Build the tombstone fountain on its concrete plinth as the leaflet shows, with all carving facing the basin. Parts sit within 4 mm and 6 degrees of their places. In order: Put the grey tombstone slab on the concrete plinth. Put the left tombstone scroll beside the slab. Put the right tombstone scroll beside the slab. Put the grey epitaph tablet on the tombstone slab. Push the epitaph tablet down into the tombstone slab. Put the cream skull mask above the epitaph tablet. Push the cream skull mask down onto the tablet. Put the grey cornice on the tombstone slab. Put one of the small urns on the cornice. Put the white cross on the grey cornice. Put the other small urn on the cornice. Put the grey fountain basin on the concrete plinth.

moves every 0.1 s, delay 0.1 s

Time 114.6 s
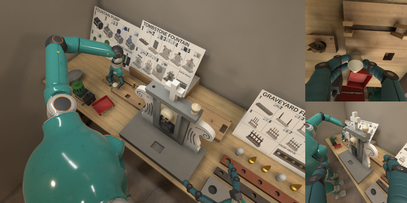C557 R540659286475547585596500528126t500425645i512574647m488574647e504653185 L442749445486597481579500439029t500523646i512478647m488476647e388660432

L502478499i500508498m500507498
L503471497499498500500
L509463493499495500500
L516459488500492501500
L521457486500488501500
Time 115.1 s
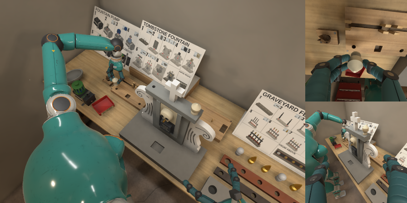C557 R540659286475547585596500528126t500425645i512574647m488574647e504653185 L445733443487597480582499443029t500523645i512478647m488477647e385657431

L523456484500484500500
L524455483500482500500
L524455483499481500500
L525456483499481500500
L525456483499482500500e513488499
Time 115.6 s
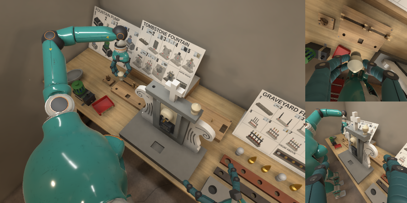C557 R540659286475547585596500528126t500425645i512574647m488574647e504653185 L457709434494597476596499471029t500523645i512478647m488477647e388652431

L525456483500482500500
L524456482500481500500
L523457481499481500500
L524456481499482500500
L524456481500482500500
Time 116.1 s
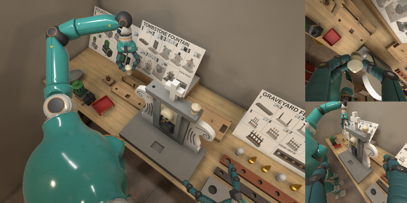C557 R540659286475547585596500528126t500425645i512574647m488574647e504653185 L470686424502597475600499505029t500523645i512478647m488477647e395646430

L524457480500481500500
L523457478499481500500e522481494
L523458477499482500500
L522458475500482500500
L522459473500481500500
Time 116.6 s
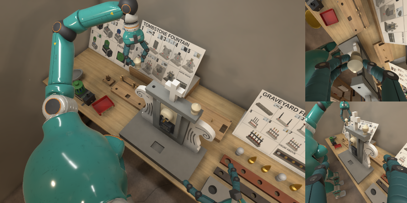C557 R540659286475547585596500528126t500425645i512574647m488574647e504653185 L482663412510597476593499538029t500523645i512478647m488477647e407637428

L523461470500481500500
L522464468500482500500
L522468464500482500500
L521475460499482499500e519476481
L518488458499484499500
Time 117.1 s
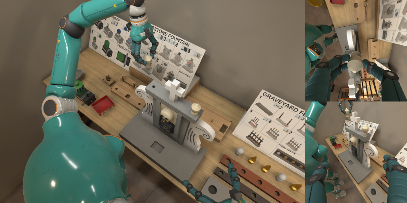C557 R540659286475547585596500528126t500425645i512574647m488574647e504653185 L494643394518597481575500567029t500523645i512478647m488477647e420626420

L513502460500488500500
L508516471500493500500
L504524484
L501523494499499500500
L500516499
